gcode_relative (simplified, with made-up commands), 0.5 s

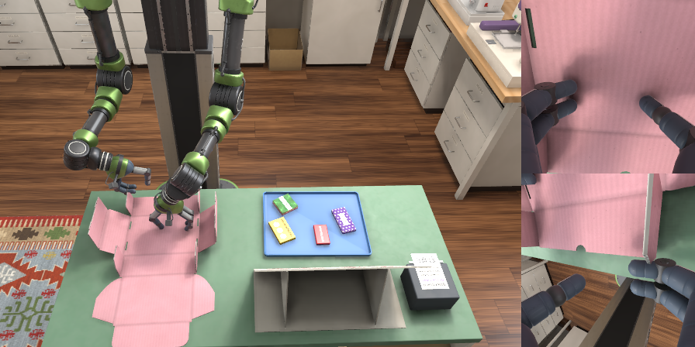R 391 -81 914, -1 46 -89, 1 -89 -46, 42, tips 0 -31 129, 12 27 129, -12 29 131. L 519 34 865, 1 1 -100, 1 -100 -1, 66, tips 0 43 141, 12 -41 142, -12 -41 142. Base. Camera 1308 271 1971, -68 4 -74, 4 100 1

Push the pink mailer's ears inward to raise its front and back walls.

T1 G91 G1 X49.2 Y1.0 Z17.9 A0.0 B0.0 C0.0 S43.9
T1 M100 (index) 0.0 1.0 0.9
T2 G91 G1 X-0.4 Y0.0 Z0.3 A0.0 B0.0 C0.0 S70.8
T2 M100 (thumb) 0.0 -1.3 0.0
M100 (base) -0.3 0.0 0.0
